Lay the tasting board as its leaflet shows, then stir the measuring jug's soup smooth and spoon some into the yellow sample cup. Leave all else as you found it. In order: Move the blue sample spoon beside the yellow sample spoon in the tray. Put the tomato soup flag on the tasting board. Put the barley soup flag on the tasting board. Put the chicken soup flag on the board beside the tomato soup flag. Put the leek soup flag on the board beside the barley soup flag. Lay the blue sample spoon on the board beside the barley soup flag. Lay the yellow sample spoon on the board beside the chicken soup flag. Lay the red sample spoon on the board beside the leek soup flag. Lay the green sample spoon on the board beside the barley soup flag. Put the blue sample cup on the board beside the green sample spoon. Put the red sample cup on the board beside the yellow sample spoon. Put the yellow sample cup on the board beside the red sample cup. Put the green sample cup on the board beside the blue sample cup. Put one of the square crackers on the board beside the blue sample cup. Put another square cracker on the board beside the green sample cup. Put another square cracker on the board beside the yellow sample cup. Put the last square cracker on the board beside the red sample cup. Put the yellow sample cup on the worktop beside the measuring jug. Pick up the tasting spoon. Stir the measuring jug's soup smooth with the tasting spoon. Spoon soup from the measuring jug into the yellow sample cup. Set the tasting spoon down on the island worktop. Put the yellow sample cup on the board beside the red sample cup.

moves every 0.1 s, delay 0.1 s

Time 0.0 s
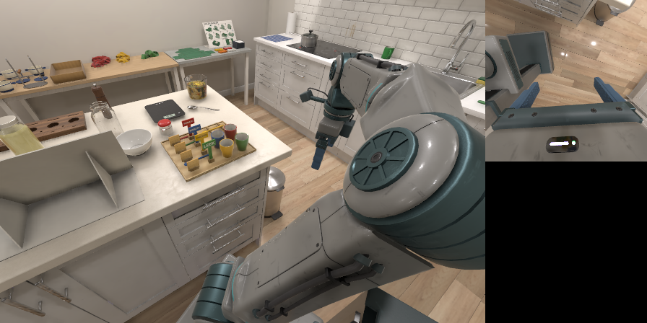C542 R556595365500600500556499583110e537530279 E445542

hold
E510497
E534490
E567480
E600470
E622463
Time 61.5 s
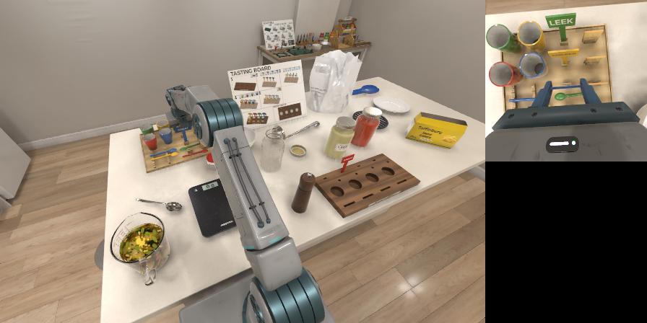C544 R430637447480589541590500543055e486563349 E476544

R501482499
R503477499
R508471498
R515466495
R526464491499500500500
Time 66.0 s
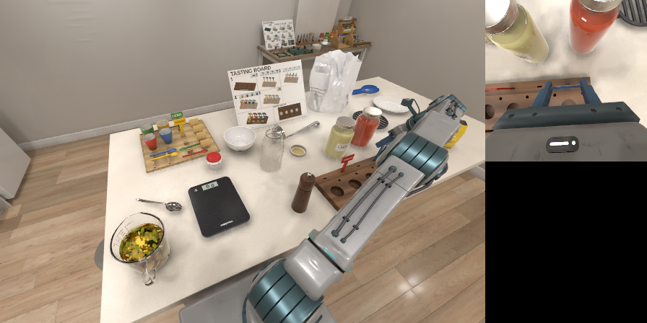C544 R640631416481589541591500541055e587574331 E476544

hold
hold
R499501500
R499502501500501500500
R499503501
R500505501
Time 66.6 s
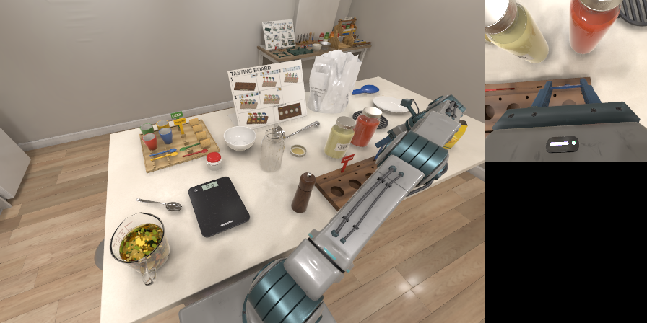C544 R640631416482589541592500540055e587573331 E476544

R500505500
R500505500
R500505500
R500505500
R500505500
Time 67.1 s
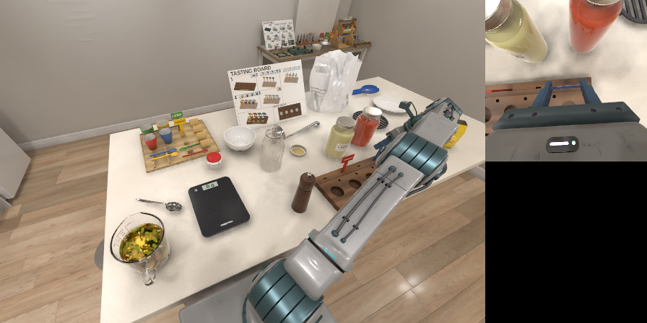C544 R640634416482589541592500540055e587574331 E476544

R500505500
R500505500
R499505500
R499504499
hold
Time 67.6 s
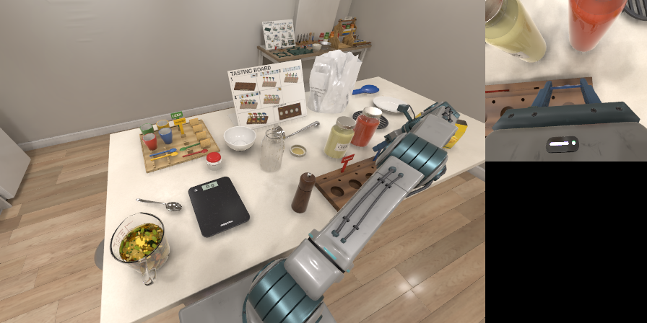C544 R640637416482589541592500540055e588574331 E476544

hold
hold
R500501500499500500513
hold
hold
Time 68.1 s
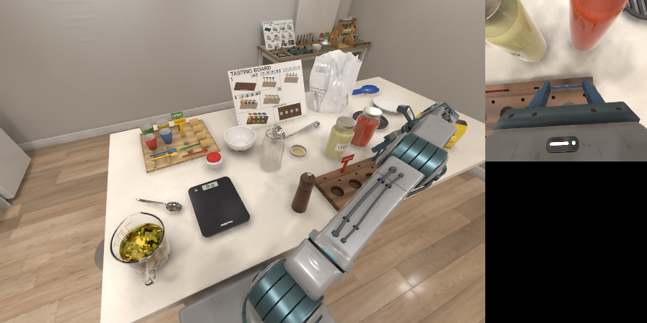C544 R640638416482589541592500540068e588574331 E476544

R500499500
R500496500
R500491500
R499483500
R498477500
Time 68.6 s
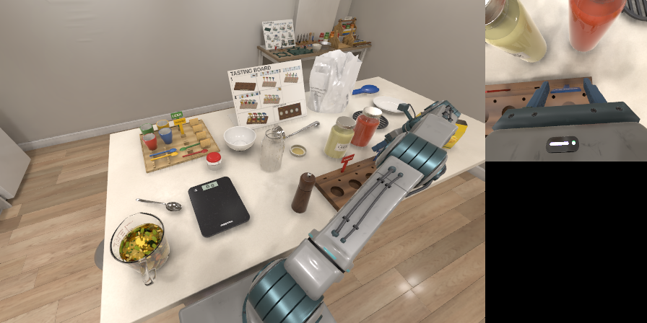C544 R640635416482589541592500540068e588574331 E476544

R494471501
R487467503
R476466505501500500504
R465468508
R456472510501500501500
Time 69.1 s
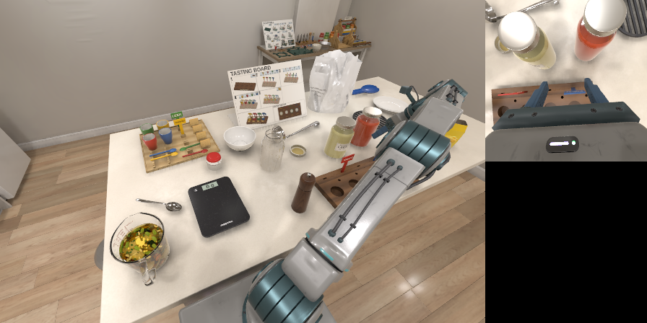C544 R632619418482589542592500540072e583566330 E476544

R449478512502499501500
R444485512502499501500
R443489512502500501500
R442492513502500501500
R442495513502499501500
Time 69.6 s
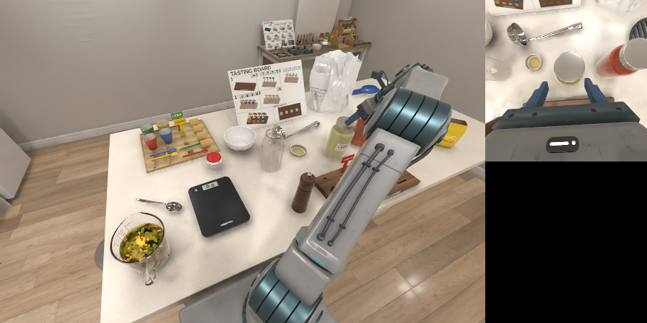C544 R603609424481587545592500540072e567548326 E476544

R442497513502499501500
R442498512502500501500
R441499512502500501500
R441500513502500501500
R442501513502500502500
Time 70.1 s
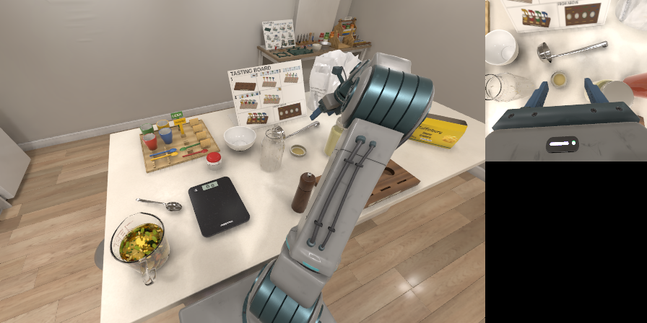C544 R571608431479585548591500541072e553538324 E476544

R442502513502499502500
R442503513502499501500
R442503513
R442504513502500501500
R442504513
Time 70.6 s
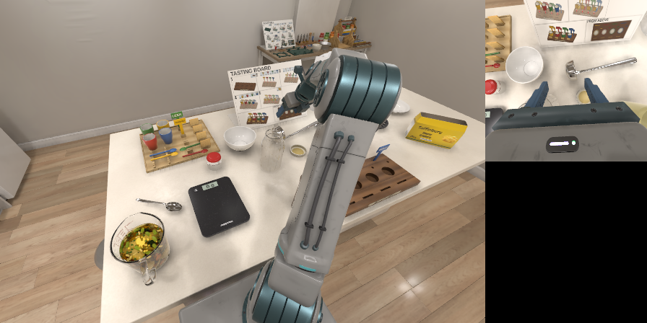C544 R539609438477583551591500541072e541535325 E476544

R442504513502500501500
R441505513503500501500
R442506512
R442506512502499501500
R442506513502499501500
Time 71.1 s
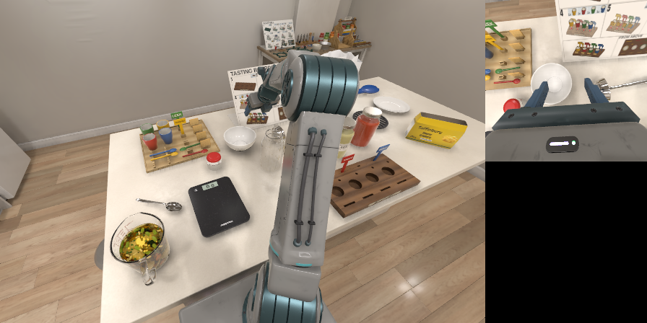C544 R507612444475581554591500542072e529535329 E476544

R443506513502500501500
R442507513502500501500
R442507513503500501500
R442508513
R442508513502499501500
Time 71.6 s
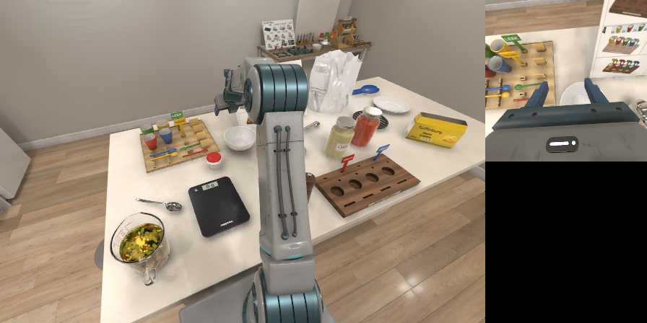C544 R476616451473578557591500542072e513540337 E476544

R442509512503499501500
R443509512
R442509512502500501500
R443511513502500501500
R447512512502500500500
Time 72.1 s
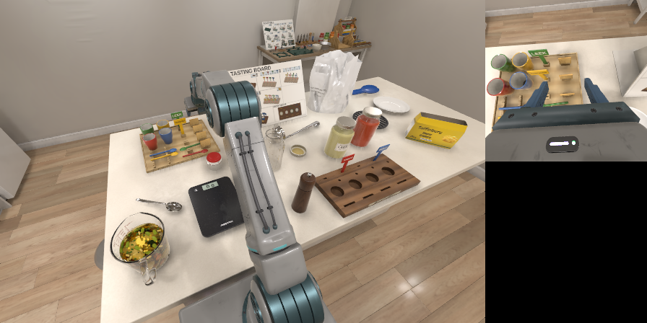C544 R444621458472576559590501543072e494551344 E476544

R452513510502500500500
R461512507
R473511505
R485507504
R494503502
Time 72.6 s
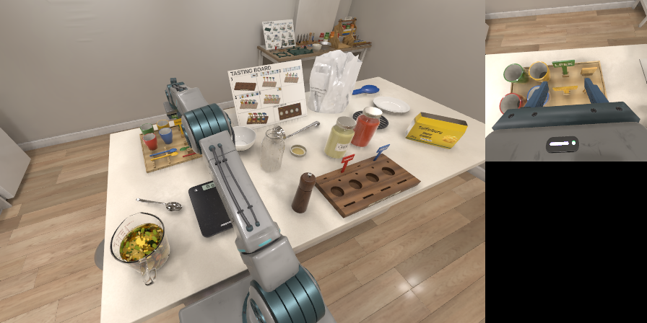C544 R423628462472575560590500543072e479567349 E476544

hold
hold
hold
R501502500
R501505500500499501500
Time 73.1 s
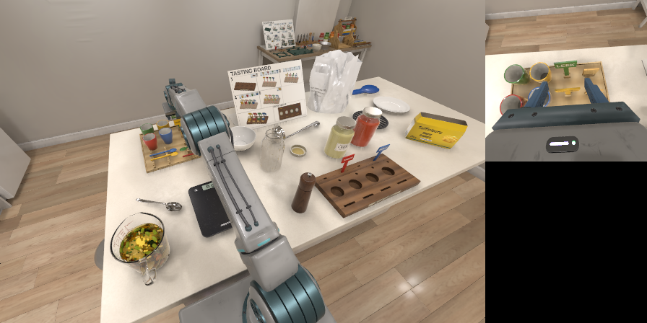C544 R422628462472575560590500543072e478569349 E476544

R501508499
R501510500
R501512500
R501513500
R501511500
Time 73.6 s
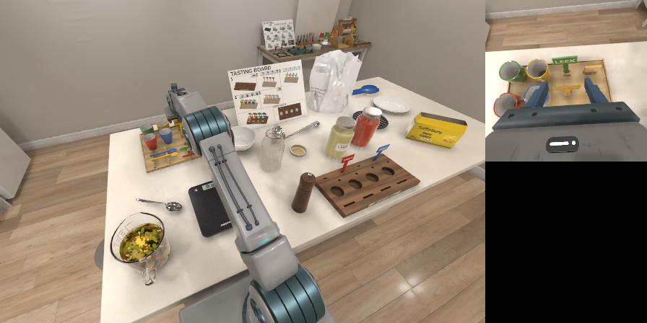C544 R423634462470574560590501543072e479569350 E476544

R500508500
R500505500
R500502500500500500460
R500500500500500500460
R500500500500500500460
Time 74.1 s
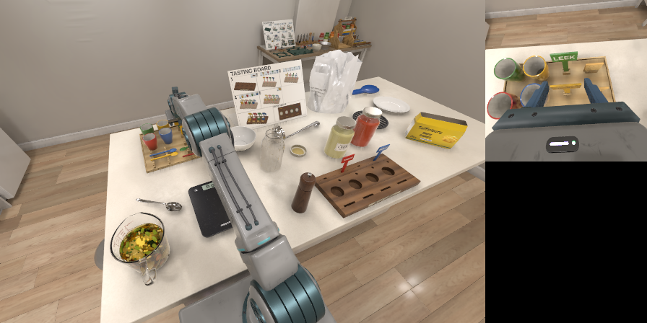C544 R423637462470574560590501543057e478570351 E476544

R500500500500500500490
R500499500500500500490
R500495500500500500490
R501490500
R502483500
R503478500
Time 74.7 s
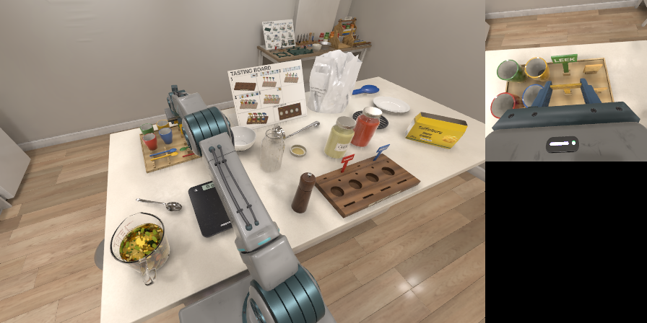C544 R423633462470574560590501543055e479569350 E476544

R509473500
R517471500
R529471501
R539473501
R548478500500501500500
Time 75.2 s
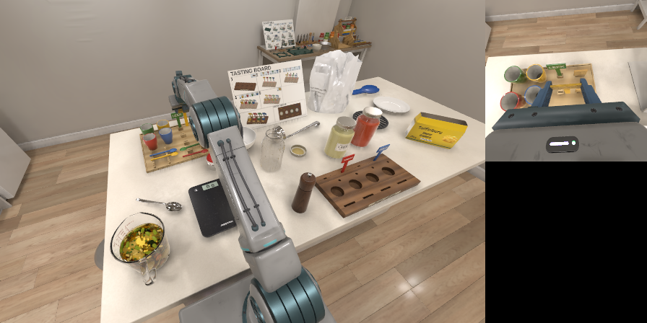C544 R433619462471574560590500543055e484562348 E476544

R554484498
R556489497
R557492496
R557494494
R557495492
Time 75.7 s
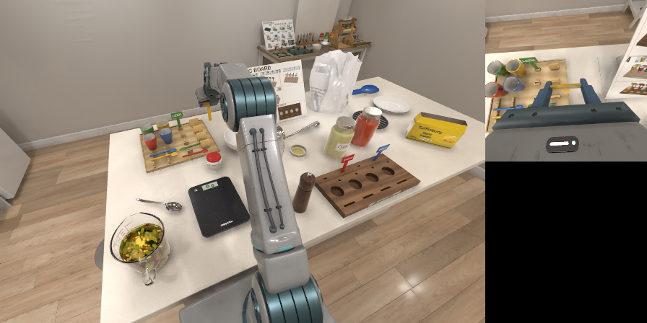C544 R462612461471574561590500543055e502549344 E476544

R557497489499501500500
R557498487
R556499486
R556499484
R555500482
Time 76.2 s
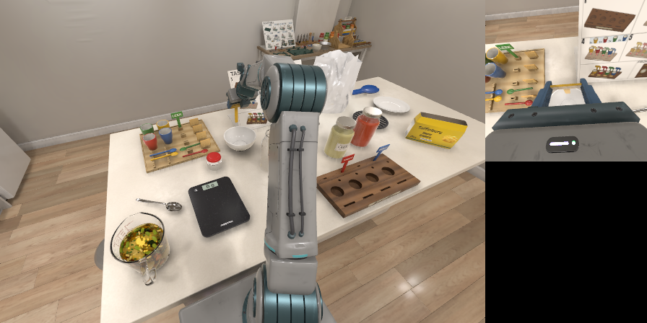C544 R493611455472574561591500542055e521541337 E476544

R554500479
R553501477
R552501476
R551502474
R550501472500501500500
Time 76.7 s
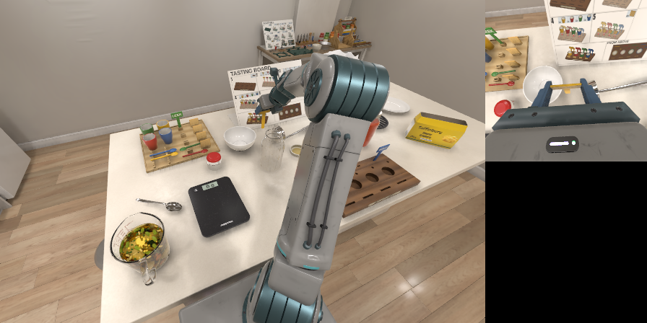C544 R522611443472574561591500542055e538535327 E476544

R549502469
R547503468
R546504466
R545504464
R543505462
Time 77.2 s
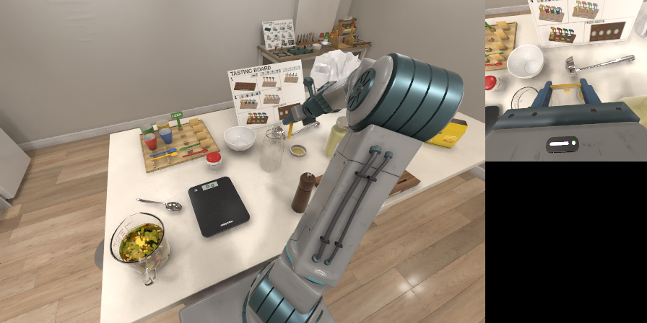C544 R548612426473574561591500541055e549531313 E476544

R540506460
R539509459
R536511458
R533516459500501500500
R528520462
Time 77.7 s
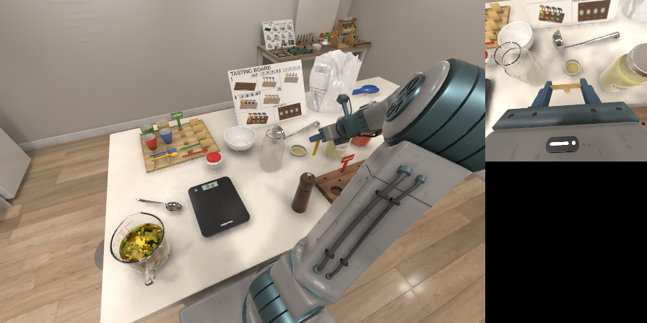C544 R570617404473574561591500541055e555529300 E476544

R521523469
R516524476
R510520485
R505515492
R502509497
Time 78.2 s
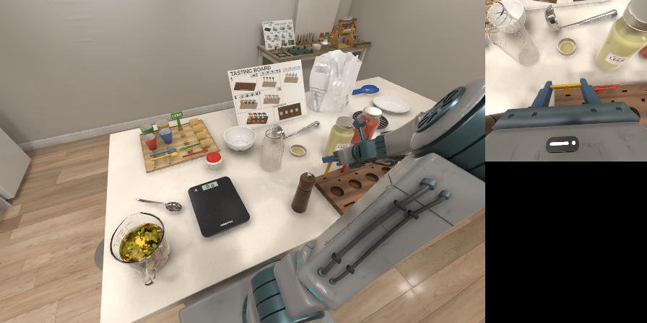C544 R579629391473574561592500540055e561530294 E476544

hold
hold
hold
R499500499499500500500
R499501498
R499503498499500500500
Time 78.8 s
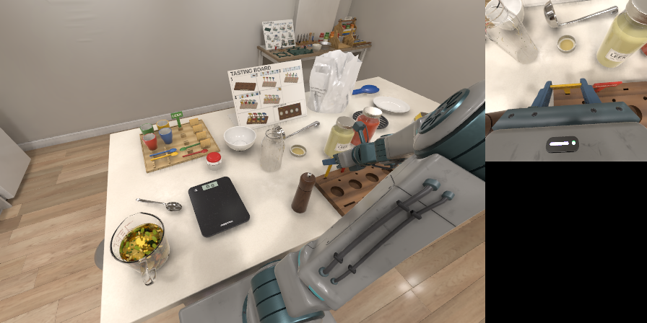C544 R579630390473575561592500540055e563531294 E476544

R500504499
R500505500
R500506500
R500506500
R500500500
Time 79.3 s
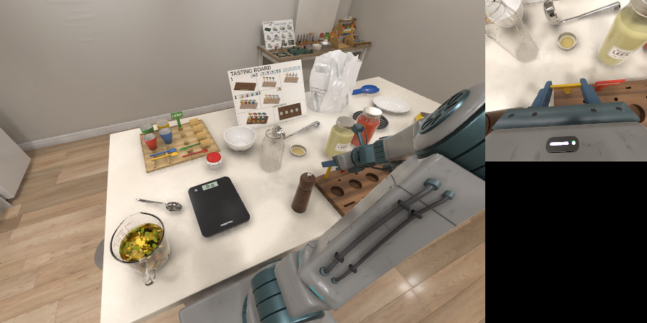C544 R579632390473575561592500540055e564532295 E476544

hold
hold
hold
hold
hold
hold
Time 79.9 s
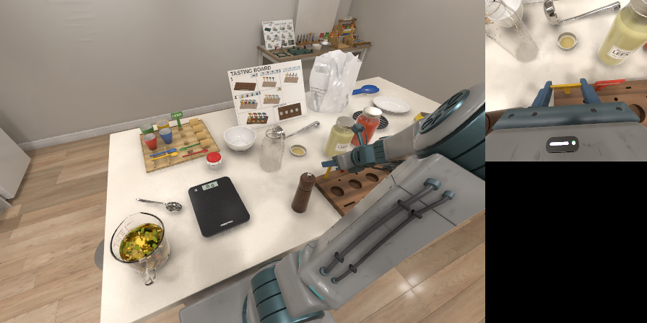C544 R579632390473575560592500540055e564531294 E476544

R500501500
hold
R500502500
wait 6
R500502501
hold
R501502500
hold
R501502499
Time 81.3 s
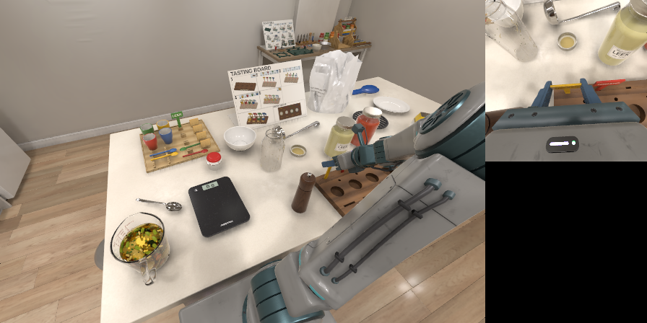C544 R579632390473575560592501540055e564531295 E476544

R500502499
R499502498
R499502499
R499502500
R498502501
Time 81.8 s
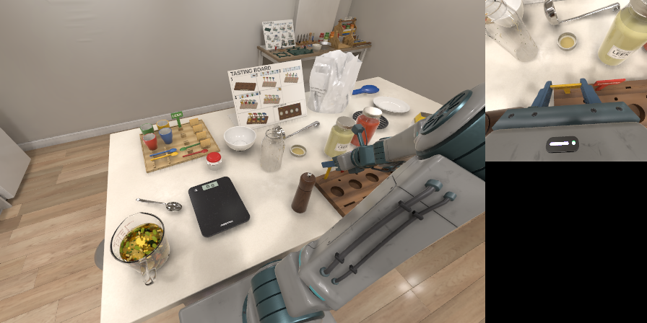C544 R579632389474575561592500540055e564531294 E476544

hold
R499502502
R499502503
hold
R501502502
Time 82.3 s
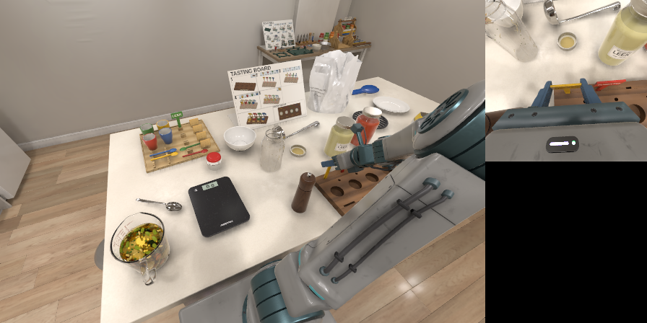C544 R579632390473575560592500540055e563531295 E476544

R501502502
hold
R500500499
R499501499
R500502500
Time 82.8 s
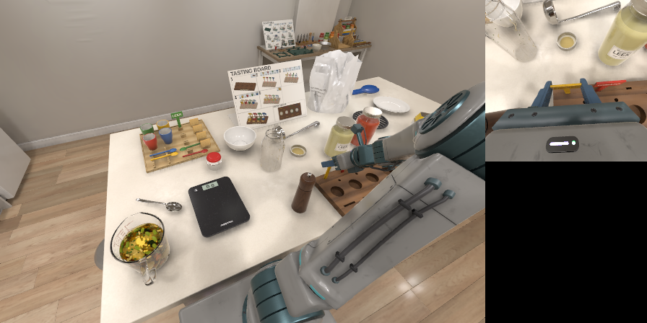C544 R579633390473575560592500540055e564532295 E476544

R500502500
R500502500
R500502500
R500502500
R500502500
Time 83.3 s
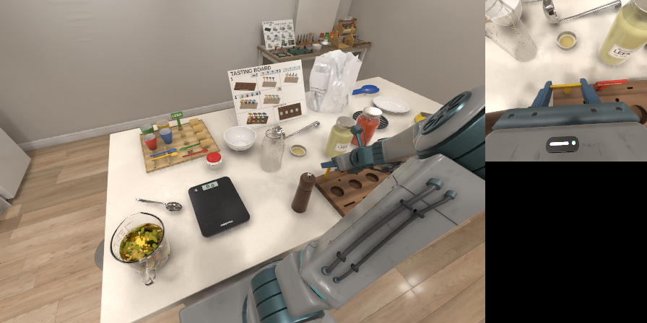C544 R579634390473575560592500540055e565532295 E476544

R500502500
R500502500
R500502500
R500502500
R500502500
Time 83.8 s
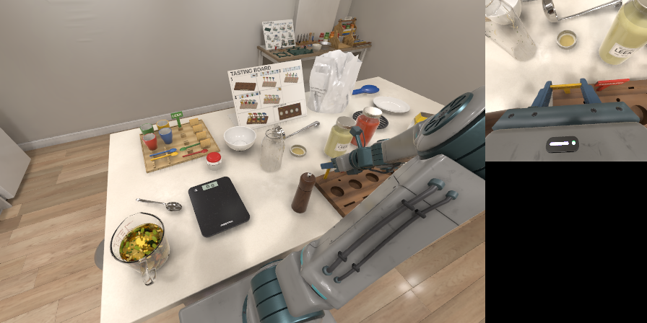C544 R579635390473575560592500540055e566533295 E476544

R500502500
R500502500
R500502500
R500502500
R500502500
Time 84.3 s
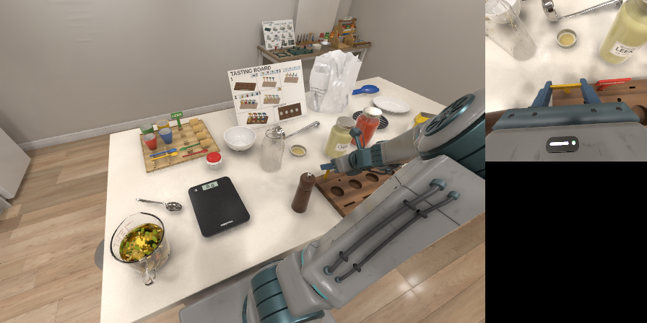C544 R579636390473575560592500540055e567533295 E476544

R500502500
R500502500
R500503500
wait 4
R500502500
hold
R500500500500500500500
hold
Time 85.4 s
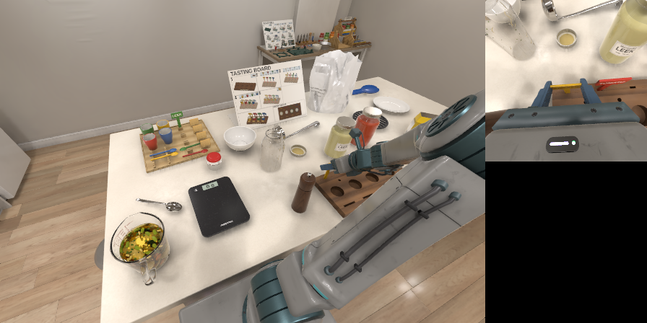C544 R579636390473575561592500540055e567534295 E476544

hold
hold
hold
R500500500500500500513
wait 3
R500497500
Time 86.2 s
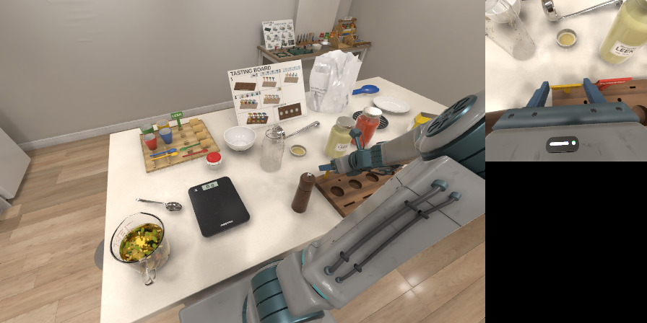C544 R579637390473575561592500540068e567534295 E476544

R500491500
R500483500
R499476501
R494471503
R488466506
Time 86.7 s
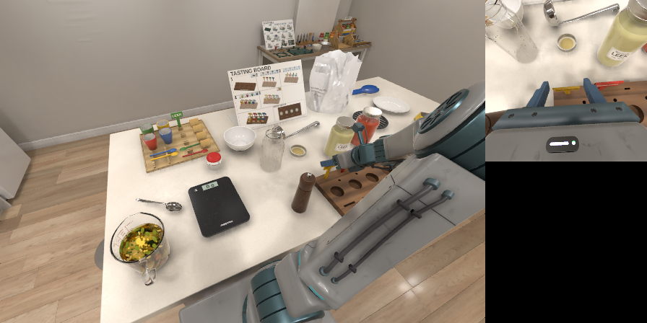C544 R579630390473575561592500540068e562531294 E476544

R479464512501500500504
R469466517501500501500
R459472522501499501500
R453479526502499501500
R449485528502500501500
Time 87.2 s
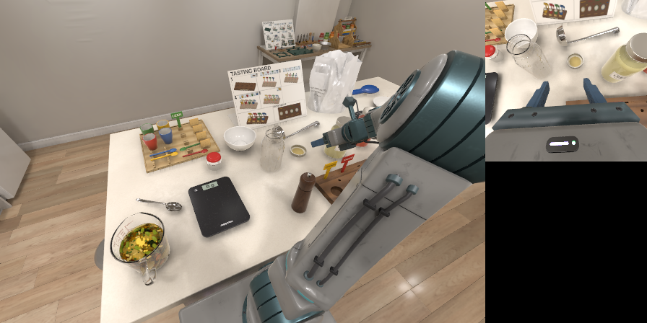C544 R566612397473574561591500541068e547525293 E476544

R448491529502500501500
R447494529502500501500
R447497529502500501500
R447499529503500501500
R447500529
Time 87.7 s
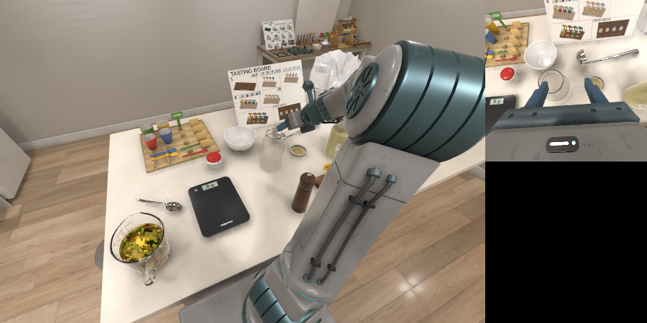C544 R537607413471572564591500541072e540524299 E476544

R447501529502499501500
R447503529
R447504529502500500500
R447504529503500500500
R447505529503500501500
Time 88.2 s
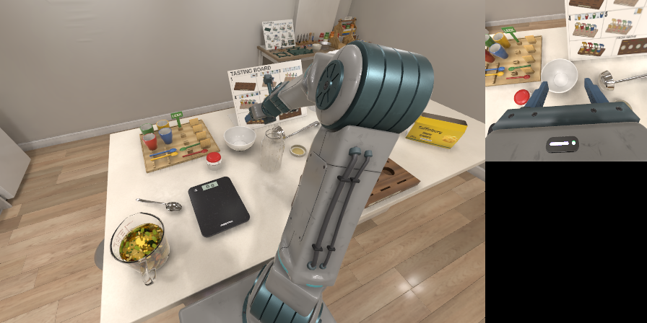C544 R508608428470569566591500541072e535527312 E476544

R448506529502500501500
R447507529502500501500
R447507529
R448507529502500500500
R448508529502499501500
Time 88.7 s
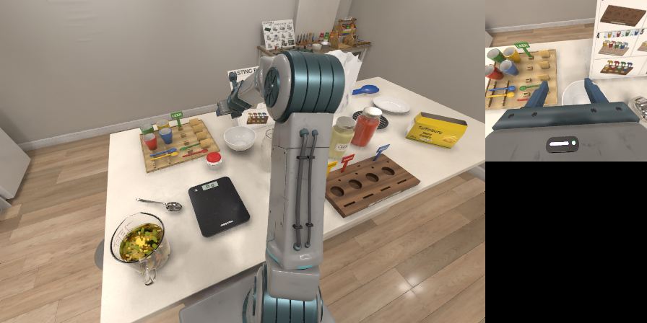C544 R479612444468566568591500542072e519534328 E476544

R448509529502500501500
R449509529503500501500
R447509529
R449510529502500500500
R449512529502500500500
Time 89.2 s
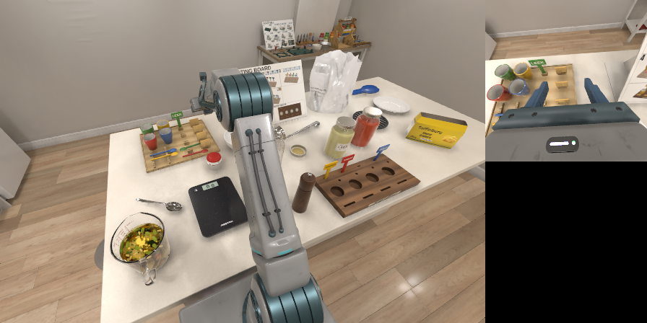C544 R450616459467563570590500543072e497547341 E476544

R449513528503500501500
R453514527
R458515525
R466515520501500500500
R476513514
